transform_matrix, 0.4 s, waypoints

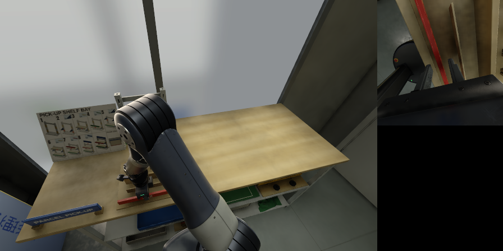R 392 208 51, 0 0 -100, 99 -10 0, 38. Base. Camera 20 127 783, 70 -25 -67, -33 -94 0
matrix: 0.100 0.995 -0.003 0.392 0.995 -0.100 0.001 0.208 0.001 -0.003 -1.000 0.051; gripper: 0.038
base: 0.000 0.000 0.000

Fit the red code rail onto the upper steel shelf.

matrix: 0.101 0.995 0.002 0.392 0.995 -0.101 0.002 0.208 0.002 0.002 -1.000 0.031
